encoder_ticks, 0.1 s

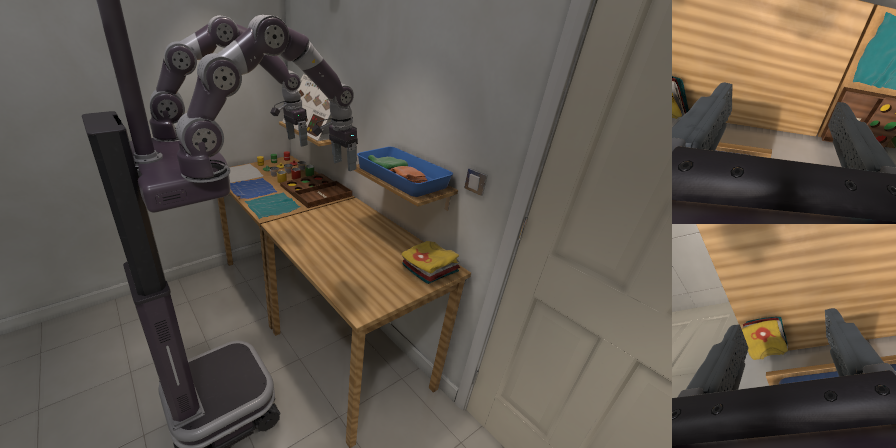R joints 4 26 19 90 1 39 -5, 509 -222 500, 11 0 -99, 0 100 0, 76. L joints -11 25 25 84 -1 41 12, 505 104 492, 10 -1 -100, 1 100 0, 94. Torso joints 991. Base. Camera -177 -1192 951, 49 72 -50, 83 -55 2
2098,2341,2259,3070,2056,2496,1991,76,1921,2328,2328,3006,2035,2515,2181,94,991,0,0,2048

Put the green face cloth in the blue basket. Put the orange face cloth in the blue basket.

done
